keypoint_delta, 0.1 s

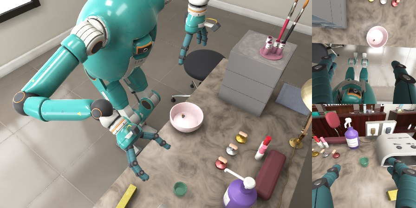R -11 673 359, 72 49 -49, -56 0 -83, 112, tips 0 -65 146, 12 65 148, -12 64 148. L 127 504 710, 0 100 0, -59 0 -80, 126, tips 0 75 145, 12 -74 147, -12 -74 147. Camera 804, -1 75 67, 100 1 0

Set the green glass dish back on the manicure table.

R486477509508500511492500489t500492500i500509499m500510499 L500500500500500500500500500
